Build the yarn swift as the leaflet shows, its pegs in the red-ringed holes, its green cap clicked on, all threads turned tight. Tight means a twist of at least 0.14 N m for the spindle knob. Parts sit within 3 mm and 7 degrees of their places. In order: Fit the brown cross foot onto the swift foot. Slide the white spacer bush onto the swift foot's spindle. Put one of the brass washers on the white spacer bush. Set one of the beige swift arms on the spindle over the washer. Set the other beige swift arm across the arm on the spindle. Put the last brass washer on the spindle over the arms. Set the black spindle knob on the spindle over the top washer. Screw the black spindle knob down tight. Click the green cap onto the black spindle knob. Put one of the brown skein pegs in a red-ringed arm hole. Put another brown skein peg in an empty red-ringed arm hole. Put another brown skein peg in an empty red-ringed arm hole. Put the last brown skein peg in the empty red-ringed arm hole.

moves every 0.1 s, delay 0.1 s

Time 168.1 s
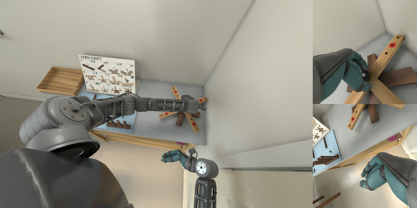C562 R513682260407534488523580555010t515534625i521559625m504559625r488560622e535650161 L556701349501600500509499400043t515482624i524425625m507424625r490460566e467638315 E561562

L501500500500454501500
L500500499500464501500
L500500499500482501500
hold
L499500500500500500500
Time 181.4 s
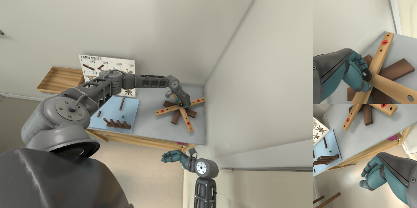C562 R513682260407534488522580555010t515534625i521559625m504559625r488560622e535650161 L550701351499600501404499529043t515482624i524424625m506424625r490460564e449620337 E561562

L501500497499464499500e481526478
L501500498500464499500
L500500500500461500500e492526475
L501499501501458500500
L501500500501455500500
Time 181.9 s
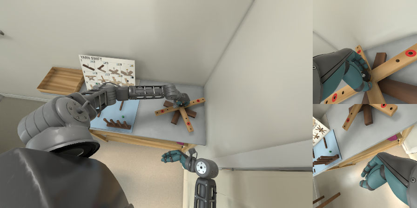C562 R513682260407534488522580555010t515534625i521559625m504559625r488560622e535650161 L549701351500600499411500454042t515482624i524424625m506424625r490460566e440635324 E561562

L501500499501452500500
L501500500501450500500
L501500500501450500500e536519466
L502500500501450501500
L501499501501450501500
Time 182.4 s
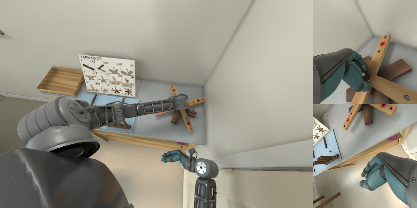C562 R513682260407534488522580555010t515534625i521559625m504559625r488560622e535650161 L549702351501600500481500402042t515482624i524424625m506424625r490460566e455646305 E561562

L501500499500452501500e549498482
L501500499500455501500e545490496
L501499500501464501500e536487503
L500499500501481501500
hold
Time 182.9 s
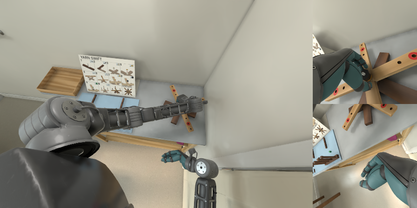C562 R513682260407534488523580555010t515534625i521559625m504559625r488560622e535650161 L549701351500600501547500412042t515482624i524425625m506424625r490460566e474643301 E561562

hold
hold
hold
Lt500497500i500504500m500503500
L500500500500499500500t500496500i500505500m500505500
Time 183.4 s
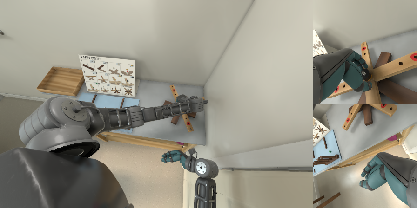C562 R513682260407534488523580555010t515534625i521559625m504559625r488560622e535650161 L549702351500600500547500412042t515482624i524425625m506424625r490460566e474643301 E561562

Lt500496500i500505500
L500500500500500500500t500496500i500505500m500505500
L499500500t500497500i500506500m500499500
Lt500497500i500501500
Lt500497501
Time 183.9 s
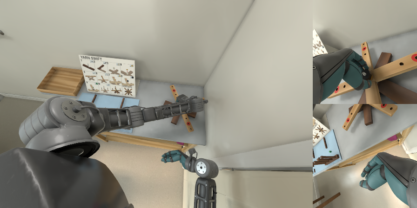C562 R513682260407534488523580555010t515534625i521559625m504559625r488560622e535650161 L549701351500600500548501412031t515476624i524431626m506428625r490460566e474643301 E561562

L500501499499501500500t500496500
L500502499499505500500t500495500
L500503500500510500500t500495500
L499503500500512500500t500499500i499502500
L499501501500512500500t500492498i499506499m500504499r500500499
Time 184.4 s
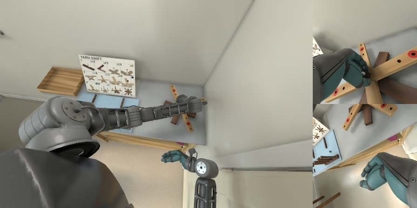C562 R513682260407534488523580555010t515534625i521559625m504559625r488560622e535650161 L549702351500600500537500407028t515471625i524430626m506427625r490460566e470644302 E561562

L500500502500513500500t501484495i499510498m500508498r500500497
L500500502500515500500t502478492i499513497m500511497
L500500502500515500500t502476490i498513496m500510496r500500497
L499500502500515500500t502474490i498513496m500511496r500500497
L500500502500514500500t501474490
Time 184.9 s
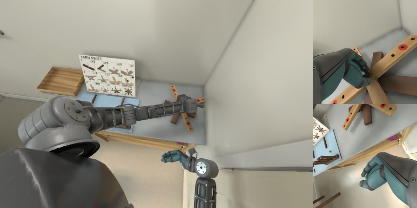C562 R513682260407534488523580555010t515534625i521559625m504559625r488560622e535650161 L549702351500600500511500401023t516470624i524433625m506430624r490460562e463645305 E561562

L500500502500512500500t501477491i498511496m500509497r500500497
L500500502500507500500t501474490i498512496m499510497
Lr500499497
Lt501478492i499511497m500509497
Lt500480493i499510497m501508497r500499498
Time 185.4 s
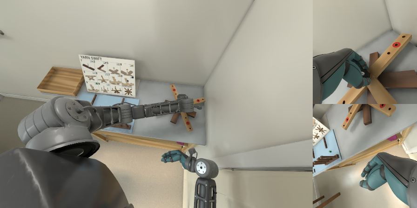C562 R513682260407534488523580555010t515534625i521559625m504559625r488560622e535650161 L549702352500600500500500400023t516470624i523433625m505430624r490459558e460645307 E561562

Lt501479492r500499499
L499502500t502472489i498514496m500512496r500499499
L498504500500501500500t502473489i498513496m499511496r500498499
L497506500500503500500t502471488i498514496m499512496
L496507499500507500500t502468486i498516495m500514495
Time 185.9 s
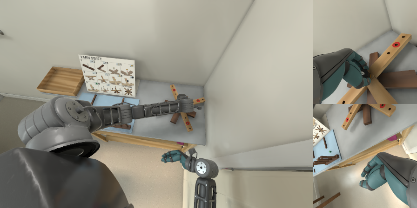C562 R513682260407534488523580555010t515534625i521559625m504559625r488560622e535650161 L549703352500600500499500400023t516470624i524433625m506430624r490457556e459645306 E561562

L496508499499513500500t503464483i498518494m500516494
L496508500499518501500t503463482i497519494m500517494
L496507500499522501500i497518494
L496508499500525501500e479492517
L497508500500526501500
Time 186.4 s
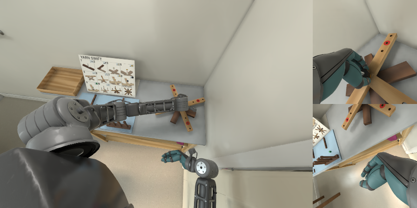C562 R513682260407534488523580555010t515534625i521559625m504559625r488560622e535650161 L549703352501600500466501406022t516469624i524434625m506430624r490456556e450643312 E561562

L497508500499526501500
L497508500499526501500
L496508498499526501500
L497508498499526501500
L497508498499526501500
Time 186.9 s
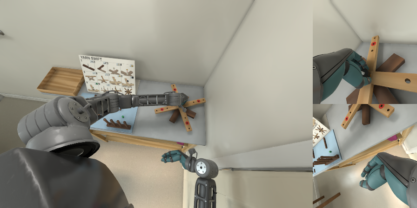C562 R513682260407534488523580555010t515534625i521559625m504559625r488560622e535650161 L549703353500600501427501431022t519469624i524433625m506431624r490456556e442637321 E561562

L497508497499525501500
L498508497499522500500t497463482m500514495
L498508497499514500500
hold
Lt496464482
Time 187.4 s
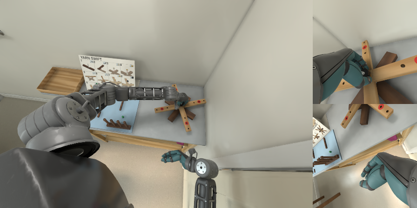C562 R513682260407534488523580555010t515534625i521559625m504559625r488560622e535650161 L549703353501600500411501455022t520469624i524433625m506431624r490456556e440631327 E561562

hold
L498508497499499501500t498472488i498515495m500511496
L499505498499494502500t498490497i499505499m500504499
L500501499500488502500t500501500i500499500m500499500
L501498500500484501500t500503500i500497500m500497500
L501496501500485500500t501504500i500495500m500496500
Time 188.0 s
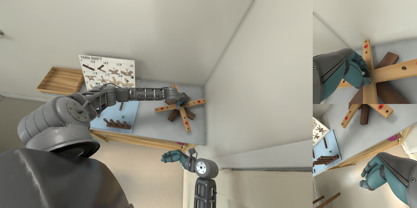C562 R513682260407534488523580555010t515534625i521559625m504559625r488560622e535650161 L549702353500600500415500447025t519471624i524432625m505430624r490456556e441633326 E561562

L501496502500491500500t499511500i500491500m500492500r500502504
L501498501t497510500i500495500m501494501r500503506
Lt497506500m501499501r500503507
Lt497502500r500501506
Lr500500504
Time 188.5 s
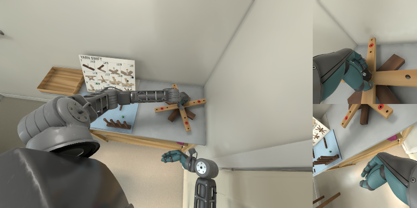C562 R513682260407534488523580555010t515534625i521559625m504559625r488560622e535650161 L549701353500600500423500436043t517482624i524424625m506422625r490460561e442635323 E561562

hold
L500498500t500496500i500505500m500505500r500500501
L500487500r500500501
L497476500i500504500m500505500
L481476497t500497500i500504500m500503500e477487511
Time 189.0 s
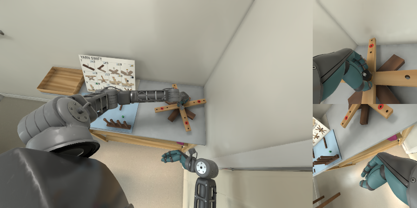C562 R513682260407534488523580555010t515534625i521559625m504559625r488560622e535650161 L549699353500600500423500436037t515479624i524428625m506428625r490460566e441634324 E561562

L463485494t499497500
L449497492
L445505490t500496500i499502500m500503500r500500499
L444509490t500499500i499500500m500501500r500501500
L444509491499501500500t501495499i499503499m500503499r500500499
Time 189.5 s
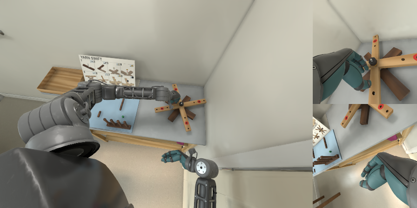C562 R513682260407534488523580555010t515534625i521559625m504559625r488560622e535650161 L527693349500600500423500436027t515475624i524432625m506432625r490460566e417623328 E561562

L444509491t500501500i500499500m500499500r500500501
L444508491t500501501
L446508490e469461502
L449508490500501501500e476460504
L452508491e477468497
